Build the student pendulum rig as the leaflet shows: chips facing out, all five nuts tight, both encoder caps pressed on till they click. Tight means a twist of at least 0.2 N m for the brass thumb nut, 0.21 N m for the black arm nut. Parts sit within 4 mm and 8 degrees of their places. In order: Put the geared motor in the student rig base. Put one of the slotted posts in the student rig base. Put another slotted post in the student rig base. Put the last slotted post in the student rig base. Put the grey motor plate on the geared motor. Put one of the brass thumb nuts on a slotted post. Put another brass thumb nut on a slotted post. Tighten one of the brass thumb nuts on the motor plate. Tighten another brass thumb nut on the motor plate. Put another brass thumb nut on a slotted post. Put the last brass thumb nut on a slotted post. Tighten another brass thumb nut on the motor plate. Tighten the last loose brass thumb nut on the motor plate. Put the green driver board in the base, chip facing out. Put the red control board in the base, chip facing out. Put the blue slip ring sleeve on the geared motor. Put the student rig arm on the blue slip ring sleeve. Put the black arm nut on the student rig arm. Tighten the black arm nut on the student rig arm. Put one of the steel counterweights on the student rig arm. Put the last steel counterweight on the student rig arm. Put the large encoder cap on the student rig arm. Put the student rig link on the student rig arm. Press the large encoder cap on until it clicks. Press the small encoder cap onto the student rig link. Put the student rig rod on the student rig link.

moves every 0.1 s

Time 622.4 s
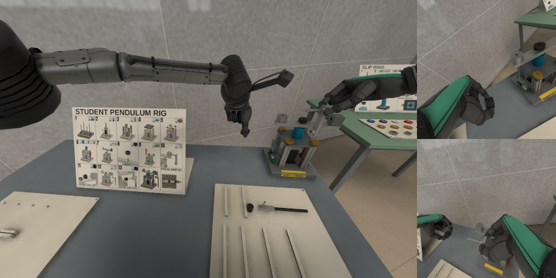C535 R582540341432574501500499600005t516533624i515561625m507545563r489543557l478542552e625521232 L529563348518598497487500401011t515472624i516434625m506456565r490458558l478459552e441505288 E506521

B492464450
B493464451
B494471461
B496483478
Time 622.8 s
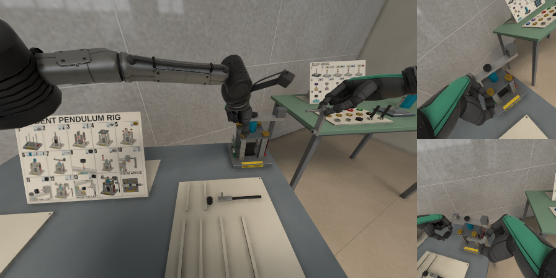C535 R582540341431573502500497600005t516533624i515561625m507545563r489543557l478542552e621521233 L528563348517599498487500401011t515472624i516434625m506456565r490458558l478459552e437505289 E506521

L493499501500499499500
L494499501
Rt500513496i502487495r500500499l500500499
R502500500
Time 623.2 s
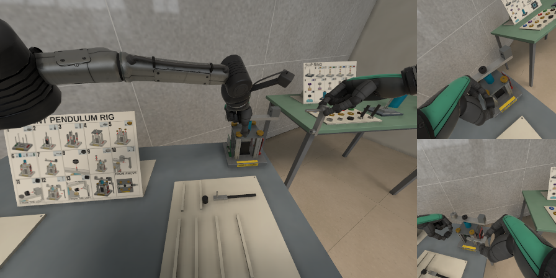C535 R582540341432573502500498600005t516533624i515561625m507545563r489543556l478542551e624521233 L529562348518598498488500401011t515472624i516434625m506456565r490458558l478459552e440505288 E506521

hold
hold
hold
hold
